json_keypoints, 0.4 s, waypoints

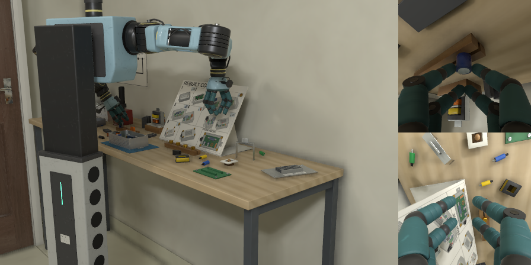R 303 -377 181, 0 0 -100, -87 49 0, 22, tips 19 -19 131, 19 19 131, -19 19 131, -19 -19 131. L 515 274 53, 28 -49 -83, 87 49 1, 21, tips 19 17 131, 19 -20 131, -19 -7 132, -19 7 132. Base. Camera -1197 -1167 461, 84 49 -21, 50 -86 -1
{"right": {"points": [303.1, -377.3, 301.4, 321.4, -387.2, 181.3, 284.7, -366.8, 181.4], "thumb": [18.8, -19.3, 130.7], "index": [18.6, 18.8, 130.9], "middle": [-18.6, 19.3, 131.5], "ring": [-18.6, -19.4, 131.4]}, "left": {"points": [481.3, 332.6, 152.2, 532.7, 284.2, 53.1, 497.2, 264.1, 52.9], "thumb": [18.6, 17.2, 131.3], "index": [18.6, -19.8, 130.9], "middle": [-18.6, -6.7, 131.5], "ring": [-18.6, 6.8, 131.5]}, "base": [0.0, 0.0, 0.000]}

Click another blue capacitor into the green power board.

{"right": {"points": [303.1, -377.2, 301.4, 321.2, -387.0, 181.3, 284.9, -366.8, 181.4], "middle": [-18.6, 20.0, 131.4], "ring": [-18.6, -20.2, 131.3]}, "left": {"points": [481.4, 332.3, 152.9, 524.0, 279.0, 53.7, 506.0, 268.8, 53.6], "thumb": [18.6, -5.3, 120.0], "index": [18.6, 13.0, 112.8], "middle": [-18.6, 25.0, 108.6], "ring": [-18.6, -24.9, 108.6]}, "base": [-0.1, 0.0, 0.000]}
